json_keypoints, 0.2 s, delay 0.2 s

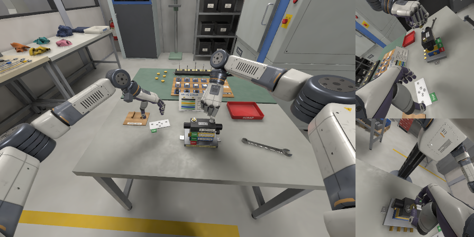R 553 -172 147, 0 0 -100, -92 39 0, 5, tips 18 32 107, 18 60 108, 7 45 63, -10 43 56, -22 42 51. L 622 94 110, 0 0 -100, -33 94 0, 70, tips 15 -4 125, 21 -90 126, 4 -90 125, -12 -90 122, -27 -91 109. Base. Head -2 43. Camera 133 -4 532, 73 -3 -68, -4 -100 0
{"right": {"points": [553.8, -171.7, 266.7, 565.1, -176.5, 146.7, 541.9, -166.6, 146.7], "thumb": [17.5, 32.3, 106.7], "index": [18.1, 60.0, 107.7], "middle": [6.5, 45.1, 62.7], "ring": [-10.1, 42.8, 55.6], "little": [-21.9, 41.9, 50.6]}, "left": {"points": [622.3, 94.2, 230.2, 607.1, 136.9, 110.3, 637.0, 51.7, 110.2], "thumb": [15.2, -4.5, 124.5], "index": [21.0, -89.7, 125.7], "middle": [3.6, -90.0, 125.4], "ring": [-12.4, -90.1, 121.6], "little": [-27.2, -90.9, 108.6]}, "base": [0.0, 0.0, 0.000], "head": [-0.043, 0.749]}

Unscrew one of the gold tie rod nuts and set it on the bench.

{"right": {"points": [530.6, -192.9, 278.4, 538.8, -198.2, 158.4, 521.9, -187.6, 158.4], "thumb": [17.3, 36.5, 104.4], "index": [19.1, 55.0, 105.7], "middle": [6.6, 45.1, 62.6], "ring": [-10.2, 43.0, 55.3], "little": [-21.5, 41.8, 50.6]}, "left": {"points": [622.2, 94.2, 230.3, 607.0, 136.9, 110.4, 636.9, 51.7, 110.3], "thumb": [15.3, -4.2, 124.5], "index": [20.9, -89.9, 125.7], "middle": [3.6, -89.8, 125.3], "ring": [-12.4, -89.8, 121.6], "little": [-27.3, -92.2, 108.5]}, "base": [0.0, 0.1, 0.000]}
